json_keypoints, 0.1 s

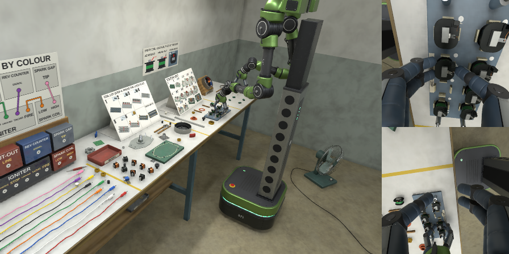R 330 -148 182, -3 -2 -100, -100 3 3, 37, tips 0 -28 145, 12 27 146, -12 27 146. L 378 78 35, -6 -2 -100, 100 0 -6, 28, tips 0 24 144, 12 -22 146, -12 -21 146. Base. Camera -439 2006 914, 43 -78 -45, -85 -52 9
{"right": {"points": [333.0, -145.8, 301.9, 358.2, -149.3, 181.2, 300.8, -147.5, 182.8], "thumb": [0.0, -27.6, 145.2], "index": [11.5, 26.7, 146.2], "middle": [-11.5, 27.0, 146.5]}, "left": {"points": [385.3, 80.1, 154.4, 402.1, 78.0, 33.2, 354.1, 78.2, 36.1], "thumb": [0.0, 23.6, 144.2], "index": [11.5, -21.8, 145.6], "middle": [-11.5, -21.5, 145.9]}, "base": [0.0, 0.0, 0.000]}

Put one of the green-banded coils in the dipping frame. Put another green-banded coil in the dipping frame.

{"right": {"points": [333.1, -163.4, 312.8, 358.4, -167.4, 192.1, 301.0, -165.7, 193.7], "thumb": [0.0, -27.4, 145.2], "index": [11.5, 27.1, 146.1], "middle": [-11.5, 27.2, 146.3]}, "left": {"points": [385.0, 79.7, 163.6, 408.0, 77.5, 42.0, 347.4, 78.0, 45.7], "thumb": [0.0, 28.5, 145.1], "index": [11.5, -29.0, 146.5], "middle": [-11.5, -29.4, 146.3]}, "base": [-0.1, -0.1, 0.000]}
